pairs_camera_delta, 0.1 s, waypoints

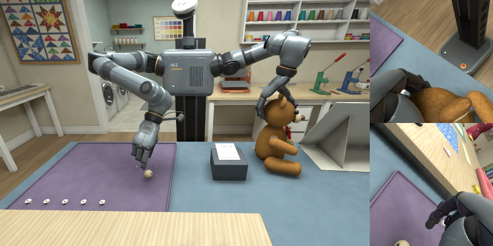R -140 130 635, -23 85 47, -24 41 -88, 29, tips 17 15 123, 26 77 125, 6 44 75, -13 40 66. L 358 -52 694, 43 85 29, 85 -28 -44, 96, tips 17 14 121, 29 -103 124, 6 -107 124, -17 -98 121. Base. Camera 469, -2 -91 -42

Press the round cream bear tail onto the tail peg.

R: position x=-22 y=+3 z=+7 rotation rx=-5.4 ry=+9.2 rz=-21.5 grip=+1 thumb thumb_x=+0 thumb_y=+0 thumb_z=+0 index index_x=+0 index_y=+0 index_z=+0 middle middle_x=+0 middle_y=+0 middle_z=+0 ring ring_x=+0 ring_y=+0 ring_z=+0 | L: position x=+0 y=-1 z=+0 rotation rx=-0.4 ry=-0.3 rz=-0.8 grip=-8 thumb thumb_x=+1 thumb_y=-47 thumb_z=+1 index index_x=-4 index_y=+39 index_z=+1 middle middle_x=-1 middle_y=+26 middle_z=+1 ring ring_x=+3 ring_y=+9 ring_z=+1 | base forward=+0 left=+0 turn_left=+0.0
